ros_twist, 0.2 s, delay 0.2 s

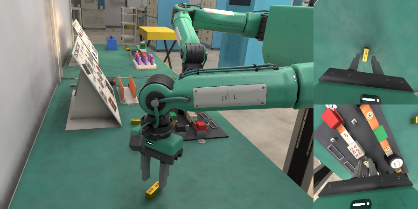R 527 -2 849, 0 0 -100, 91 -40 0, 18. L 743 383 844, 0 0 -100, 69 -73 0, 36. Base. Camera 863 861 1229, -22 -90 -38, -97 22 4

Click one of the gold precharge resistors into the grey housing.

right_twist: {linear: {x: 0.000, y: 0.000, z: 0.000}, angular: {x: 0.00, y: 0.00, z: 0.00}}
right_gripper: {position: 0.000}
left_twist: {linear: {x: 0.000, y: 0.000, z: 0.000}, angular: {x: 0.00, y: 0.00, z: 0.00}}
left_gripper: {position: 0.036}
cmd_vel: {linear: {x: 0.000, y: 0.000}, angular: {z: 0.00}}
